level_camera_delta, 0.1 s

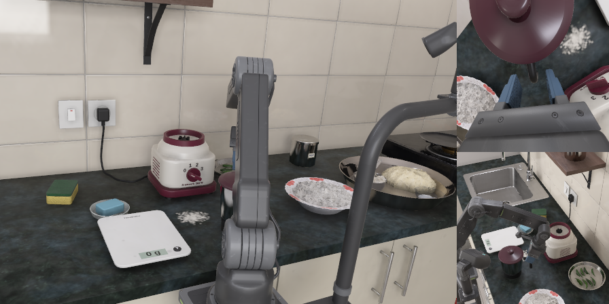R 81 418 1091, -2 93 -38, -100 0 5, 45. Camera 551, 3 33 94, 100 -8 0

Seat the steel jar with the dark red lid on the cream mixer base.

R499522491
